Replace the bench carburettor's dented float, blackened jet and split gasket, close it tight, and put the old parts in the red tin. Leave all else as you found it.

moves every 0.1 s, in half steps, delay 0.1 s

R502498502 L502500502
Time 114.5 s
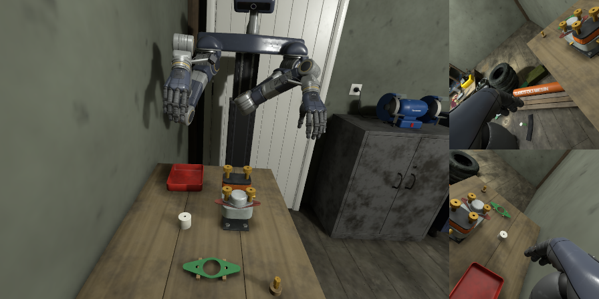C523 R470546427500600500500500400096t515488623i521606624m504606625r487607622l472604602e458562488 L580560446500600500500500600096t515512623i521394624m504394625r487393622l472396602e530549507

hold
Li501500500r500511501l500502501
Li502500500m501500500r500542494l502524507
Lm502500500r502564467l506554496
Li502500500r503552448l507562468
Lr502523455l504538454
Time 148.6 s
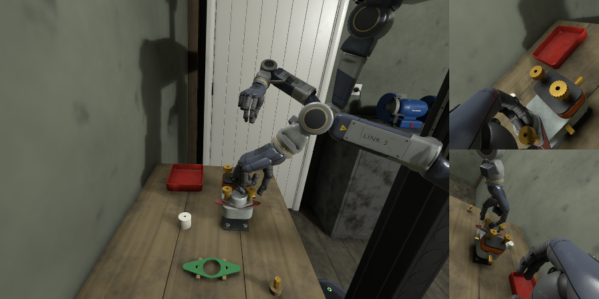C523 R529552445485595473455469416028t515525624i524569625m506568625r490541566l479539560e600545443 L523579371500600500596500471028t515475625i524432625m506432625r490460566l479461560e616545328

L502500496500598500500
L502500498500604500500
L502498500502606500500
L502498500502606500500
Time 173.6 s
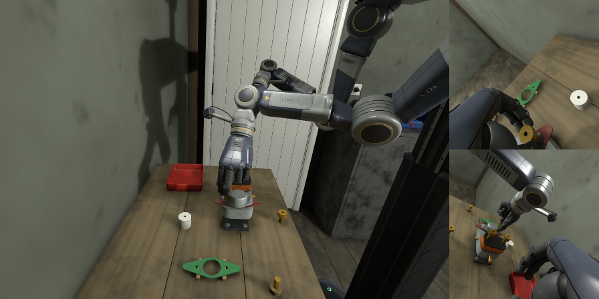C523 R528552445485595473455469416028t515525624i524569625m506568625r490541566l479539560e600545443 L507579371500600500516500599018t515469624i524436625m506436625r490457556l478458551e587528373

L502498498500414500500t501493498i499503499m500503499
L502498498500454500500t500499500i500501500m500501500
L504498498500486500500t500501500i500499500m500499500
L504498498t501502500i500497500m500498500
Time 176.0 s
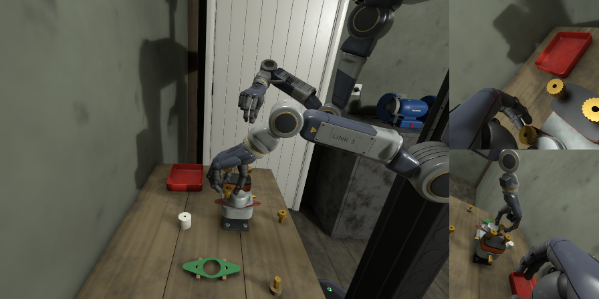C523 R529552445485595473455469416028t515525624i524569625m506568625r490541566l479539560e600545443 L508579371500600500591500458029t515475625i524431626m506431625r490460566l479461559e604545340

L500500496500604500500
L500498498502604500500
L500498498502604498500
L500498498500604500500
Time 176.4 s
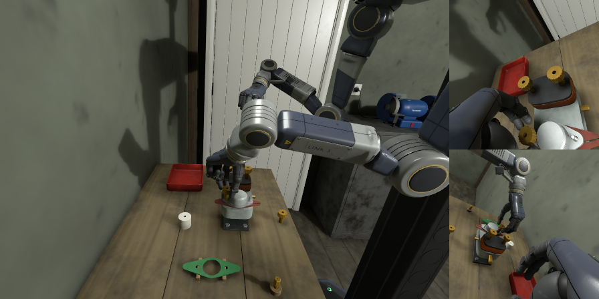C523 R528552445485595473455469416028t515525624i524569625m506568625r490541566l479539560e600545443 L508579371499600500536500407029t515475625i524431626m506431625r490460566l479461559e589542342

L500498498500604500500t500497500i500502500m500502500
L502498496500590500500t500494500i500506500m500505500
L502496496500570500500m500505500
L502498498500542500500t500495500i500506500m500505500
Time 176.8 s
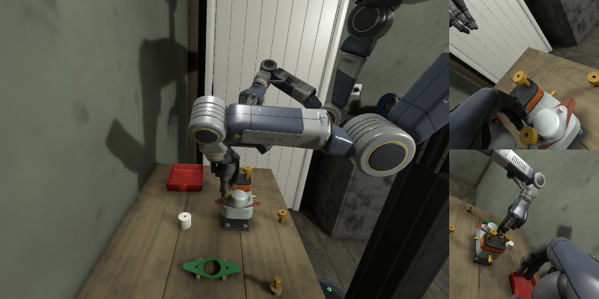C523 R528552445485595473455469416028t515525624i524569625m506568625r490541566l479539560e600545443 L507579371500600500463500407025t515473625i524433626m506433625r490460566l479461559e569532341

L502498498500518500500t500496498i499502499m500502499
L504498498500490500500t501490496i499504498m500504497r500500498l500500498
L504500498500462500500t501484494i498507497m499507496r500500497l501500497
L502498500500432500500t502484495
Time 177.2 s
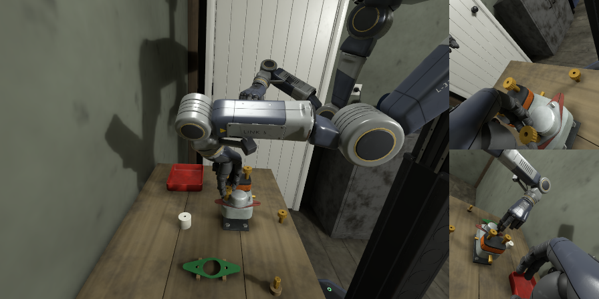C523 R529552445485595473455469416028t515525624i524569625m506568625r490541566l479539560e600545443 L507579370500600500449500414019t515470624i524436625m506436625r490460565l479461559e565529341

L504498500500410500500i499507498r500500497l501499497
L504498500500398502500r500500497
L504498500500396502500l500500498
L502498500500396500500r500500497l500500498
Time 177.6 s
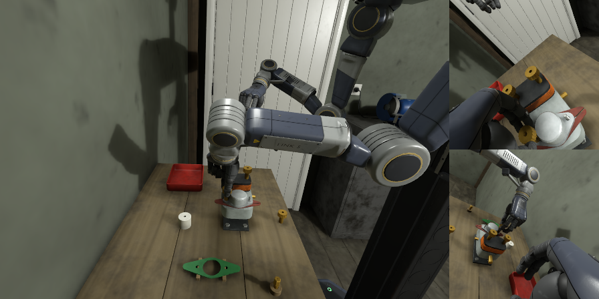C523 R529552445485595473455469416028t515525624i524569625m506568625r490541566l479539560e600545443 L507579370500600500508500400018t515469624i524437625m506436624r491460561l479460555e581539341

L502498500500396500500
L502498500500396500500t502485496r499499497l500499498
L502498500500398502500e560508503
L502498500500402502500e544502521
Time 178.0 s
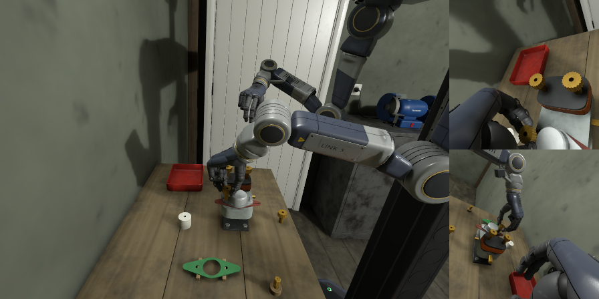C523 R529552445485595473455469416028t515525624i524569625m506568625r490541566l479539560e600545443 L508579371501600499576499435018t515469624i524436625m506436625r490459558l479460553e599544339

L502498500500404502500r500499499l500499499e527498534
L502498500500402500500
L502498500500398500500e493486557
L500498500500396500500t501486496r500499499l500499499
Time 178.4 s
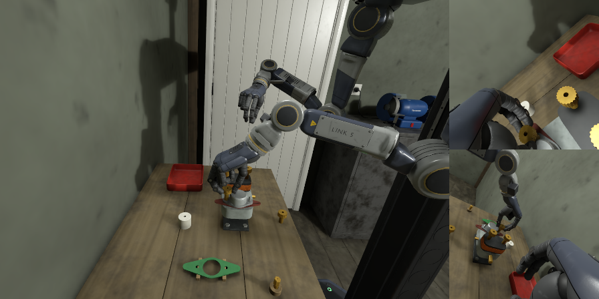C523 R529552445485595473455469416028t515525624i524569625m506568625r490541566l479539560e600545443 L508579371500600500600500503018t515469624i524436625m506436625r490458557l478459552e606544345

L502498500500396500500
L502498498500394500500
L500498498498394500500
L500498496498396500500e429434586
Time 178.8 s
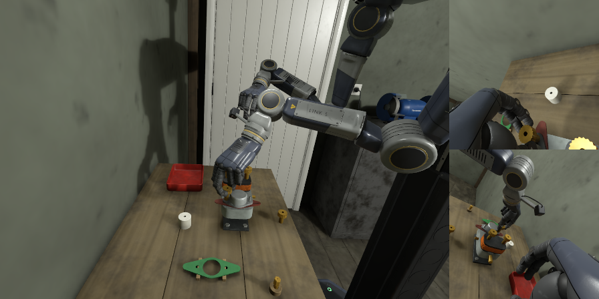C523 R528552445485595473455469416028t515525624i524569625m506568625r490541566l479539560e600545443 L508579371500600501568499573018t515469624i524436625m506436625r490458556l478458551e600538361

L502498496500396500500
L502498498500396500500
L502498496500396500500
L502498496500414500500t501492498i499504499m500504499
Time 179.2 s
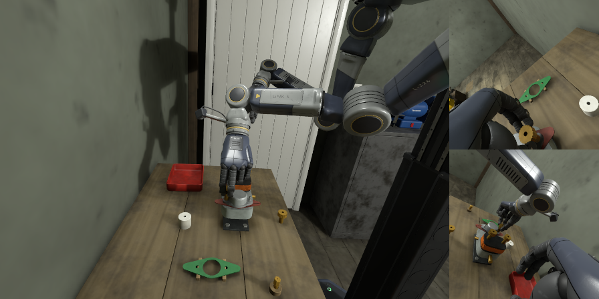C523 R528552445485595473455469416028t515525624i524569625m506568625r490541566l479539560e600545443 L507579371500600500496500600018t515469624i524436625m506436624r490458556l478458551e582523376

L504498498500454500500t500499500i500501500m500501500
L504498498500486500500t500501500i500498500m500499500
Lt501502500i500497500m500497500
Lt501503500i500496500m500496500
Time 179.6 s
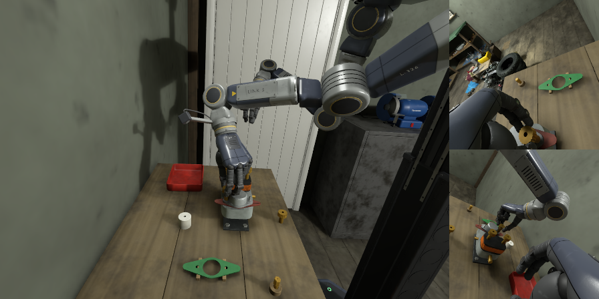C523 R528552445485595473455469416028t515525624i524569625m506568625r490541566l479539560e600545443 L507579371500600500457500590020t514471624i524436625m506435625r490458556l478458551e570514376

Lm500497500
Li500499500m500499500
Lt500502500r500500503l501502502
L502498498500504500500i500499500r500501504l500501503
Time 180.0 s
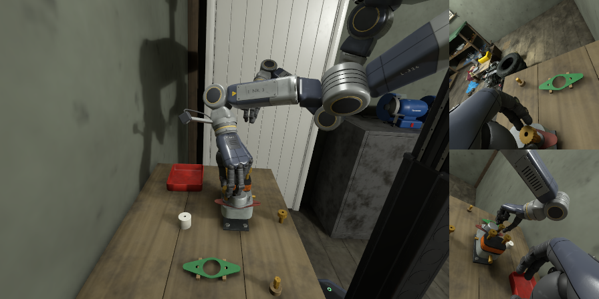C523 R529552445485595473455469416028t515525624i524569625m506568625r490541566l479539560e600545443 L507579371500600500457500590026t515473624i524432625m506432625r490458556l478458551e570514376

L504498498500538500500m501499500r500502507l500501504
L504500498502580502500r500500504l500501503e585560505
L506500498502600502500r500500504l501503504
L506498498500604500500r500500502l501502503
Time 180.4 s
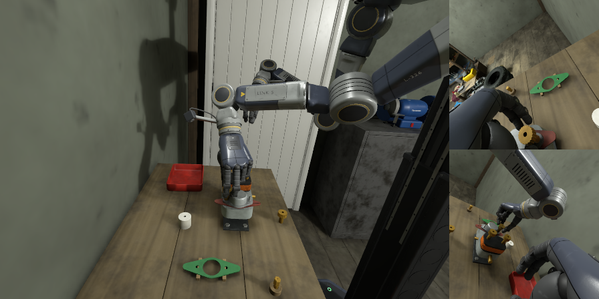C523 R528553445485595473455469416028t515525624i524569625m506568625r490541566l479539560e600545443 L507579371500600501486499599028t515475624i524431625m506431625r490459562l478459555e579521376

L504498498498604500500r500500502l501500504
L502498498498604500500r500500502l500500502
L500500498500604500500r500501501e562552425
L502500496500604500500r500501501
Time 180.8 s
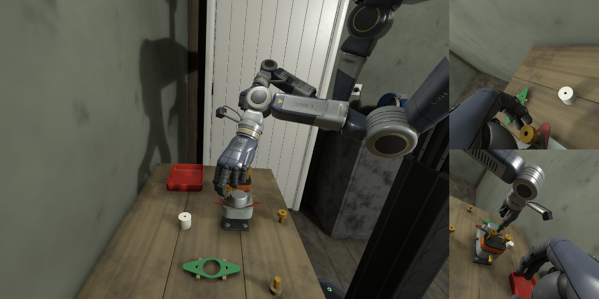C523 R529552445485595473455469416028t515525624i524569625m506568625r490541566l479539560e600545443 L508579371500600500560500580029t515475624i524431625m507431625r490459565l479461559e598536365

L502498496500604500500
L504498498502604500500
L502498496502602500500
L500498496500600500500e490508451
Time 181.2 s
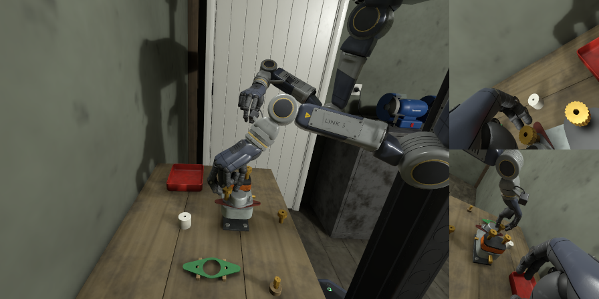C523 R529552445485595473455469416028t515525624i524569625m506568625r490541566l479539560e600545443 L508579371501600500599500513029t515475624i524431625m507431625r490460566l478462559e606543348

L500500498502598500500e473504460
L502502496502598500500e458500477
L502502496502602500500
L502500496500604500500
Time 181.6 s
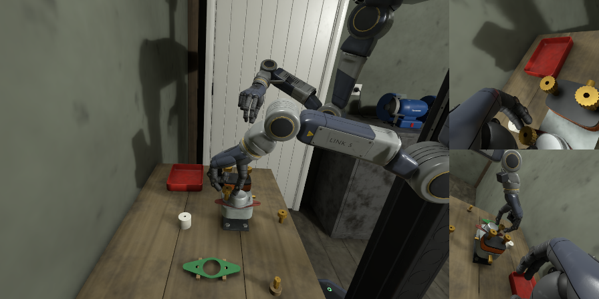C523 R528552445485595473455469416028t515525624i524569625m506568625r490541566l479539560e600545443 L508579371500600499582500442029t515475624i524431625m507431625r490460566l478462559e601545340

L500498498500604500500
L500498498500604498500
L500498498500604498500
L500498496502604500500t500498500i500501500m500501500
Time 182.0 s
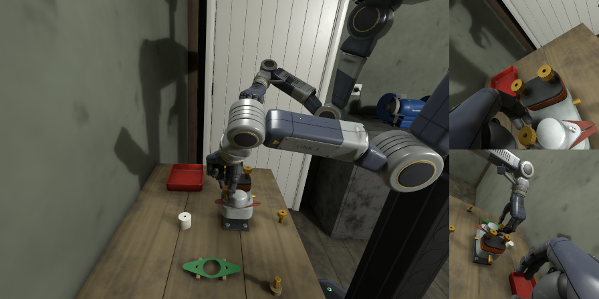C523 R529552445485595473455469416028t515525624i524569625m506568625r490541566l479539560e600545443 L508579371500600499517499401029t515475624i524431625m507431625r490460566l478462559e584540342

L500496496502590500500t500495500i500504500m500504500
L502496496500570500500
L504498498500542500500t500495500i500504500m500504500
L502498500500518500500t500501500i500505500m500505500
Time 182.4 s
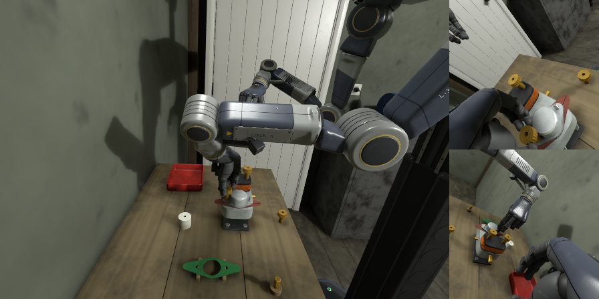C523 R528552445485595473455469416028t515525624i524569625m506568625r490541566l479539560e600545443 L507579370500600500452500412022t515471625i524434625m507434625r490460566l478462559e566530342

L502498500500490500500t500501500m500499500
L504500498500462502500t501493498i499502499m500502499l501499500
L504500498500432502500t501485496i499503498m499504498r500500497l501499498
L502500498500410500500t501486496
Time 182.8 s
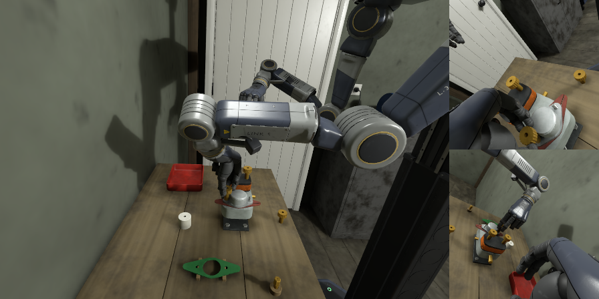C523 R529552445485595473455469416028t515525624i524569625m506568625r490541566l479539560e600545443 L507579371500600500457500410021t515472625i524437626m507435625r490460566l479461559e567531342

L502500500500398500500t502489497r500500497l501500497
L504498500500396500500t503489497i499505499m500505498r500500497
L504498500500396500500t503487497i498506499m500506498r500500497l500500498
L502500502500396500500t503486496i498507498m500507497r500500497l500500498
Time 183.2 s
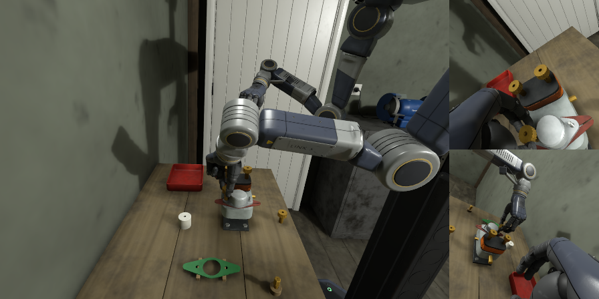C523 R529552445485595473455469416028t515525624i524569625m506568625r490541566l479539560e600545443 L507579370500600500528500404018t514469624i524436625m506436625r490460562l479461556e586541341

L502498502500396502500t503485495i498508498r500500497l500500498e576516492
L502498500500398502500l500499498e562508503
L502498500500400500500r500499497l500499498e543502517
L500498500500400500500l500499498e527496536
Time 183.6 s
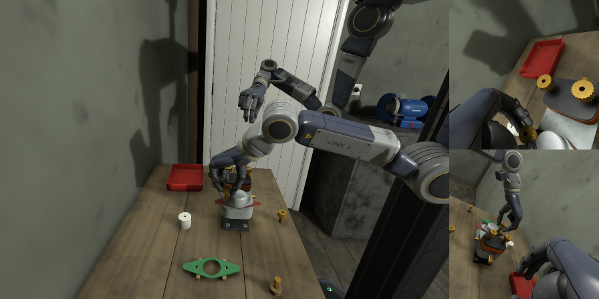C523 R529552445485595473455469416028t515525624i524569625m506568625r490541566l479539560e600545443 L508579371500600500587500451018t515468624i524436625m506436625r491460559l479460554e603545340

L500498500500400500500
L502498500500398500500t501484495m500506498r499499499l500499499e495486559
L502498500500394500500
L502498500500394500500
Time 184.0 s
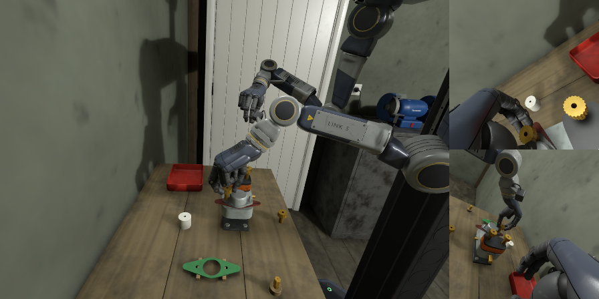C523 R529552445485595473455469416028t515525624i524569625m506568625r490541566l479539560e600545443 L508579371500600501597500524018t515469624i523436625m506436624r490459557l478459552e606543349

L500498498498394500500r500498499l500499499
L502498498498394500500
L502498496500396500500e426432582
L502498496500396500500
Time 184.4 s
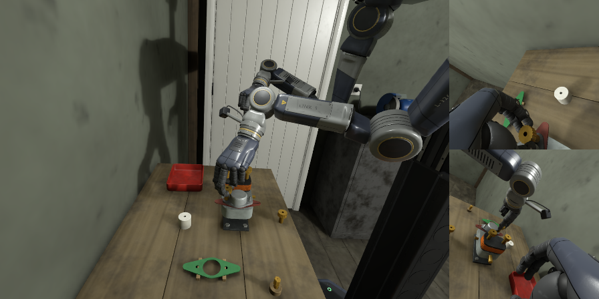C523 R528552445485595473455469416028t515525624i524569625m506568625r490541566l479539560e600545443 L507579371500600500551500586017t514469624i523436625m506436625r490457556l478458551e596534367

L502498496500396500500
L502500496500396500500
L502498498500418500500t502492498i500504499m500503499
L504498498500458500500t501500500i500499500m500501500
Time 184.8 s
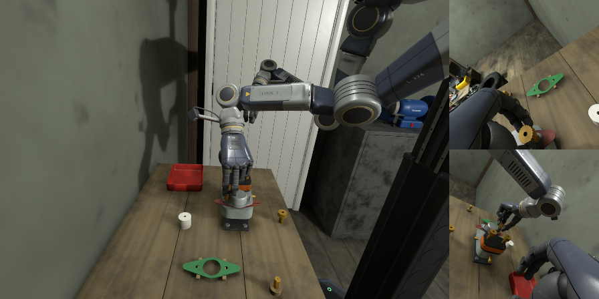C523 R528552445485595473455469416028t515525624i524569625m506568625r490541566l479539560e600545443 L507579371500600500475500597017t514469624i523436625m506436625r490457556l478458551e576518377

Lt500502500i500498500m500499500
L504498498502498500500t500502500i500497500m500497500
Lt500503500i500496500m500496500
Li500497500m500497500
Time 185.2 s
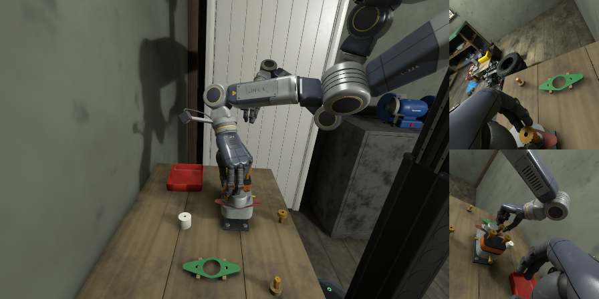C523 R529552445485595473455469416028t515525624i524569625m506568625r490541566l479539560e600545443 L507579371500600500457500590022t513472624i524434625m506435625r490457556l478458551e570514376

Lm500499500
Lt501502500r500501502l500501501
L504498498500508500500r500502506l501502505
L504500498500544500500t501501500m500499500r500502504l500502504
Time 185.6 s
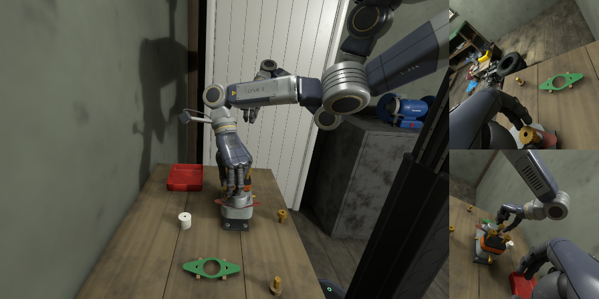C523 R528552445485595473455469416028t515525624i524569625m506568625r490541566l479539560e600545443 L507579371500600500457500590027t513474624i524432625m506432625r490457556l478458551e570514376

L504500498500582500500t501501500r500502507l501502506e587560507
L506498500500600502500
L506498498500604502500r500501505l501501504
L502498498500606500500r500500502
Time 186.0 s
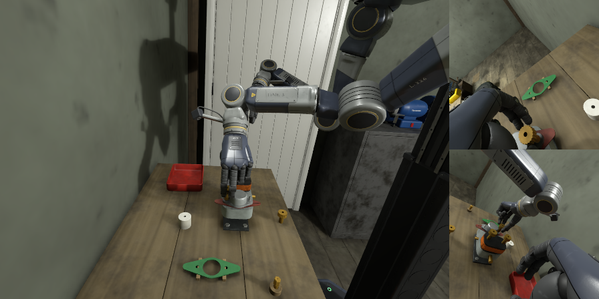C523 R529553445485595473455469416028t515525624i524569625m506568625r490541566l479539560e600545443 L507579371500600500507500600029t515475624i524432625m506431625r490460564l479461557e585525376

L500498496500604500500
L502500496500604500500
L502500498500604500500
L502498498500604500500e536530423
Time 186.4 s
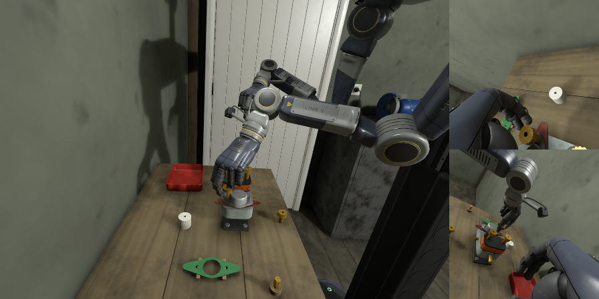C523 R528552445485595473455469416028t515525624i524569625m506568625r490541566l479539560e600545443 L507579371500600500576499565029t515475624i524432625m506431625r490460566l479461559e602539361

L504498498500604502500
L502498496500602502500e505514439
L502500496500600500500e486510451
L502500496502598500500e469504466
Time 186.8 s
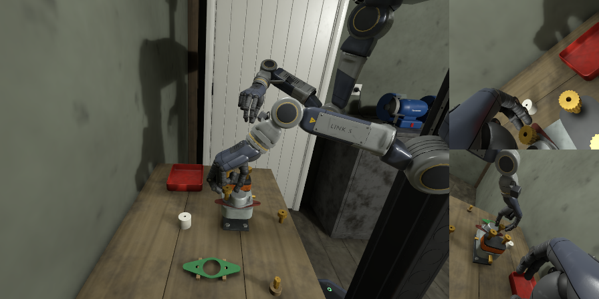C523 R529552445485595473455469416028t515525624i524569625m506568625r490541566l479539560e600545443 L508579371500600499600500492029t515475624i524432625m506431625r490460566l479461559e607544345

L502502496502598498500e454498482
L500500496500600498500
L500498496500604500500
L500498498502606500500
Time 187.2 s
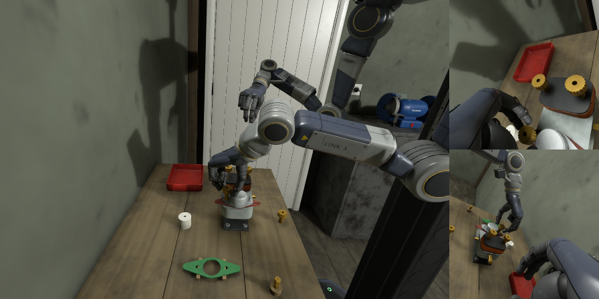C523 R528552445485595473455469416028t515525624i524569625m506568625r490541566l479539560e600545443 L508579371500600499568499427029t515475624i524432625m506431625r490460566l479461559e598544341

L500498498502604500500
L500498498500604500500
L500498496500604500500t500498500i500502500m500502500
L500498496500588500500t500496500i500504500m500505500
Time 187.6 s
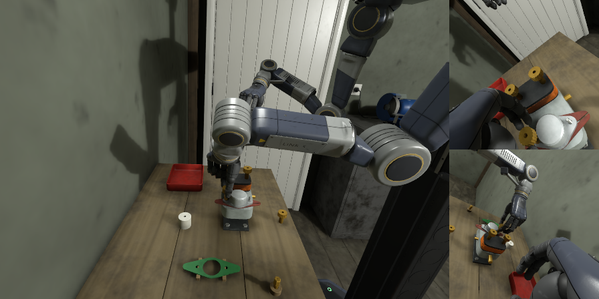C523 R528552445485595473455469416028t515525624i524569625m506568625r490541566l479539560e600545443 L507579371500600500495500400029t515475624i524432625m506431625r490460566l479461559e578537343

L502498496500566500500i500504500
L504498498500540500500t500496500i500505500m501505500
L502498498500516500500t500497500i500505500m501505500
L502498498500486500500t501500500i500501500m500501500
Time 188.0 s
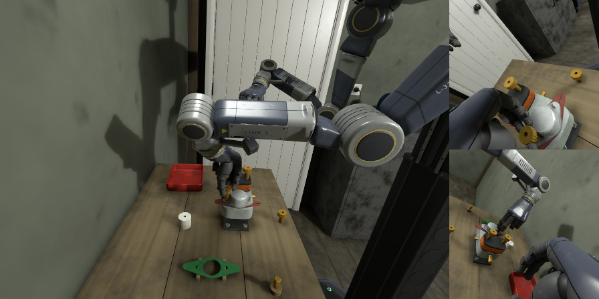C523 R528552445485595473455469416028t515525624i524569625m506568625r490541566l479539560e600545443 L507579371500600500446500416021t515472624i524435625m506436625r490460566l479461559e565529342

L502498498500458500500t501494498i499503499m500503498r500500499l500499499
L504500498500428500500t501487496i499506498m499506497r500500497l500500498
L504500498500404500500t502483495i499507497m499508496l501500497
L504498500500392502500t502485496r500500497l501499497
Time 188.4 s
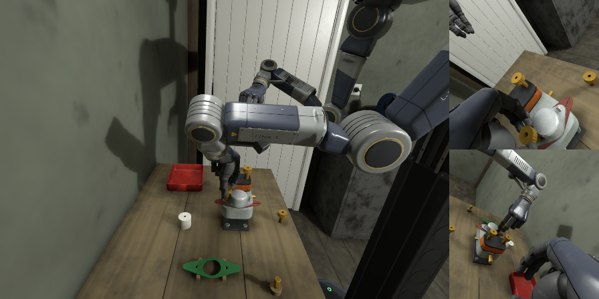C523 R528552445485595473455469416028t515525624i524569625m506568625r490541566l479539560e600545443 L507579371500600500473500404019t515470624i524437625m506436625r490460565l479461558e571533342

L504498500500390502500t502485496i498508498m500509497r500500497l501499497
L504498500500392500500m500508497r500500497
L502498500500396500500r500500497l500500498
L502498500500400500500r500500497l500500498e570514498
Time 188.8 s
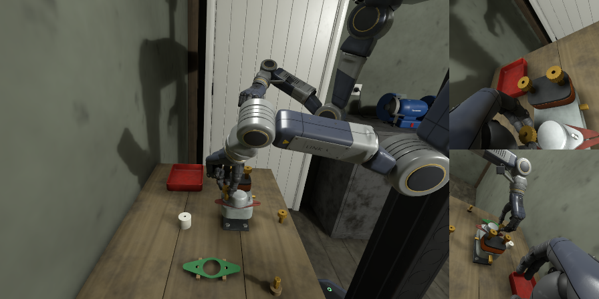C523 R529552445485595473455469416028t515525624i524569625m506568625r490541566l479539560e600545443 L508579371500600499551499414018t515469624i524437625m506436625r490460561l479460555e593543341

L502498500500404502500e555506512
L502498500500404502500r500499498l500499498e540500523
L502498500500402500500e525494542
L502498500500398500500e511486563
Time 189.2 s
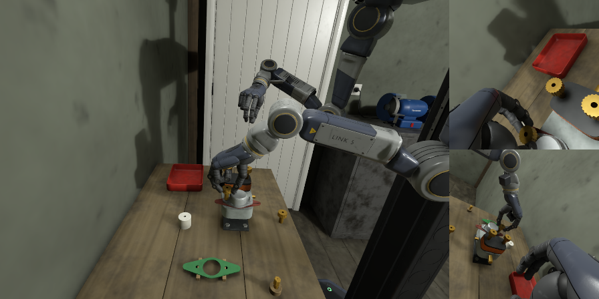C523 R529552445485595473455469416028t515525624i524569625m506568625r490541566l479539560e600545443 L508579371500600500596500471018t515469624i523437626m506437625r490460558l479460553e605544343

L502500500500394500500r499499499l500499499
L502500500500392500500
L502498498500390500500
L502500498498388500500r500498499
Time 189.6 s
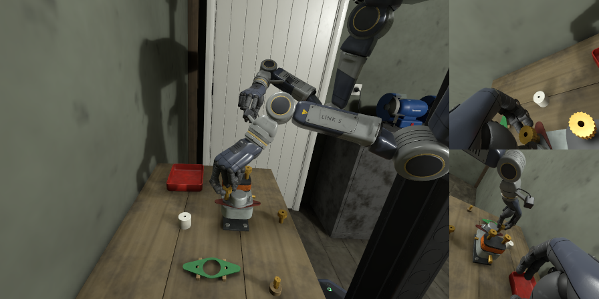C523 R529552445485595473455469416028t515525624i524569625m506568625r490541566l479539560e600545443 L507579371500600501588500547018t515469624i523437626m506437625r490459557l478458551e605540357

L502500498498388498500e427432592
L502498498500388498500
L502498498500390500500e398416554
L500498498500396500500
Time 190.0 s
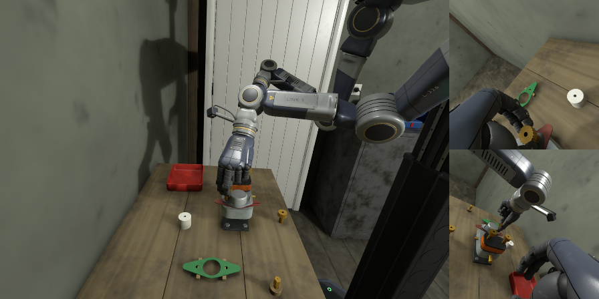C523 R529552445485595473455469416028t515525624i524569625m506568625r490541566l479539560e600545443 L507579371500600500523499597018t516469624i523437626m506437625r490457556l478458551e590527376

L500498498500416500500
L502498498500440500500
L504498498500468500500
hold
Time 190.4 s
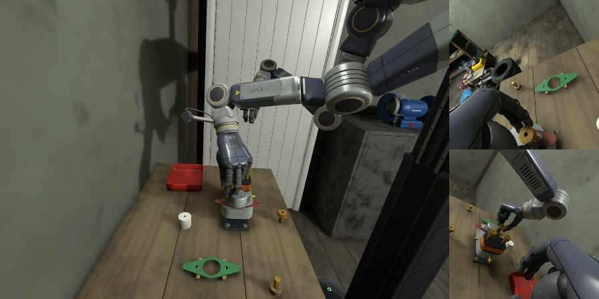C523 R528552445485595473455469416028t515525624i524569625m506568625r490541566l479539560e600545443 L507579371500600500461500592018t516469624i523437626m506437625r490457556l478458551e571513378

Lt500485495
hold
hold
hold
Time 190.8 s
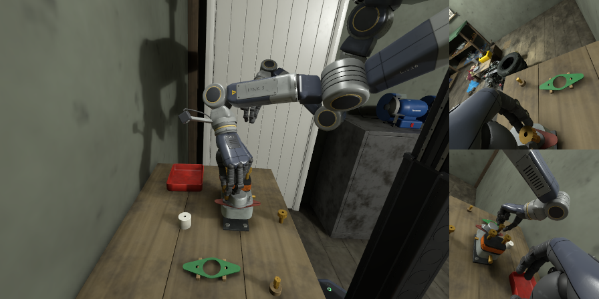C523 R529552445485595473455469416028t515525624i524569625m506568625r490541566l479539560e600545443 L507579371500600500457500590018t515469624i523437626m506437625r490457556l478458551e570512378

L502500498
L502500498
hold
hold
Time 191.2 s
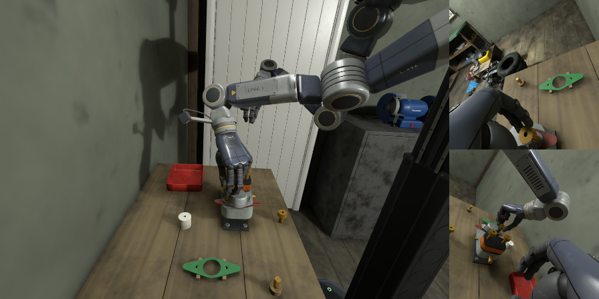C523 R528552445485595473455469416028t515525624i524569625m506568625r490541566l479539560e600545443 L507579371500600500457500590018t515469624i523437626m506437625r490457556l478458551e569512377

L502482498
L504464496500502500500
L505462490500512502500
L509472481500528500500
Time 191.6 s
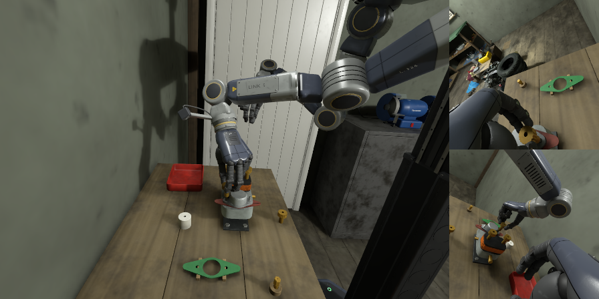C523 R528552445485595473455469416028t515525624i524569625m506568625r490541566l479539560e600545443 L507575371500600500458500591018t515469624i523437626m506437625r490457556l478458551e571512379

L516488469500554500500e569548504
L519502458500574500500
L520508450500584500500
L520508448500590500500t499485496m500507498
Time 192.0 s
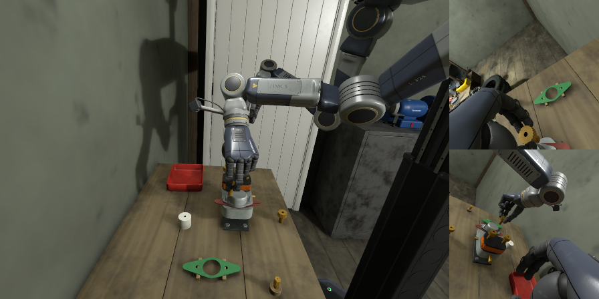C523 R528552445485595473455469416028t515525624i524569625m506568625r490541566l479539560e600545443 L509573365500600500493500600018t515469624i523437626m506437625r490457556l478458551e586522379

L520512446500592500500
L518518448500590500500
L516534455500580502500
L515552461498566502500
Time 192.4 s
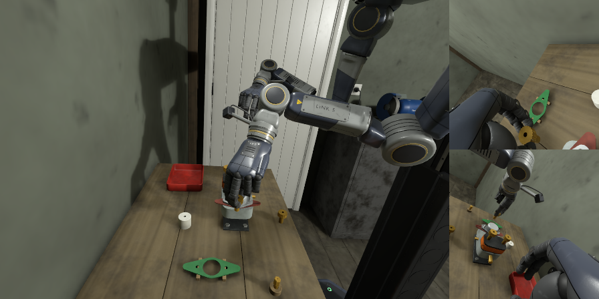C523 R529552445485595473455469416028t515525624i524569625m506568625r490541566l479539560e600545443 L513576354501600501558499581018t513469624i523437625m506436626r490457556l478458551e605539360

L510568475500540500500
L505576490500516500500t502485495i499508497m500508496
L502566498
L502544500
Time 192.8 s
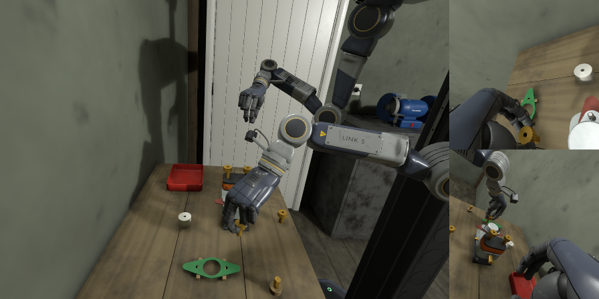C523 R529552444485595473455469416028t515525624i524569625m506568625r490541566l479539560e600545443 L515590349500600500581500558018t513469624i523437625m506436625r490457556l478458551e613545341

L504522500
hold
hold
L502498498
